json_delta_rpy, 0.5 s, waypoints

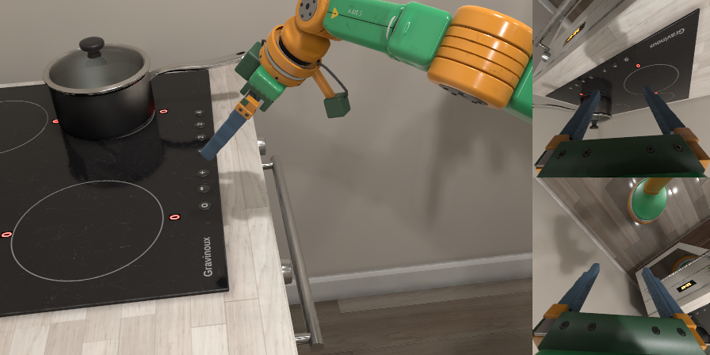R 347 -252 1130, 0 0 -100, 0 100 0, 80. L 520 308 1041, 58 18 -80, -29 96 0, 80. Camera 32 810 1495, 51 -61 -61, -78 -62 -4

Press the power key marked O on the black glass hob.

{"done": true}
